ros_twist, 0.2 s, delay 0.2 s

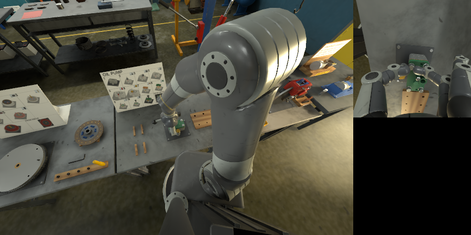R 330 251 85, 0 0 -100, 89 45 0, 5, tips 0 -17 158, 30 109 170, 0 12 160, -30 106 171. Base. Head 8 60. Camera 6 166 791, 50 7 -87, 14 -99 0

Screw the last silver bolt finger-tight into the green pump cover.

twist: {linear: {x: -0.001, y: 0.002, z: 0.000}, angular: {x: 0.00, y: 0.01, z: -0.24}}
gripper: {position: 0.000}
thumb: {thumb_x: 0.000, thumb_y: 0.000, thumb_z: 0.000}
index: {index_x: 0.000, index_y: -0.008, index_z: 0.007}
middle: {middle_x: 0.000, middle_y: 0.000, middle_z: 0.000}
ring: {ring_x: 0.000, ring_y: 0.000, ring_z: 0.000}
cmd_vel: {linear: {x: 0.000, y: 0.000}, angular: {z: 0.00}}
head: {pan: 0.00, tilt: 0.00}
